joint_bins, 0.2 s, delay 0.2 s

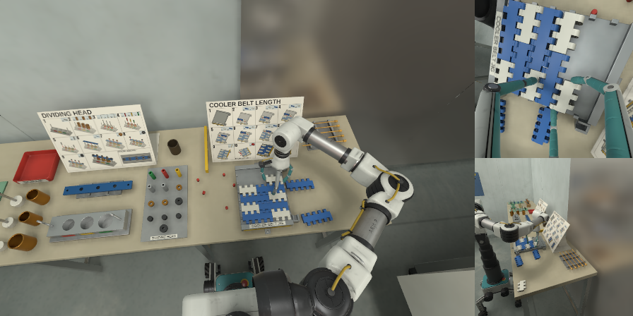R joints 82 54 -84 98 -86 95 -122, 457 -215 46, -20 5 -98, 95 -24 -20, 84, tips 0 -48 199, 42 24 200, -42 24 200. Torso joints 365. Base. Head -6 60. Camera 69 -16 993, 49 -5 -87, -10 -99 0

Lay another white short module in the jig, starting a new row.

128 129 128 129 128 128 128 106 128 124 128 132 130 128 124 130 129 128 128 128 128 128 128
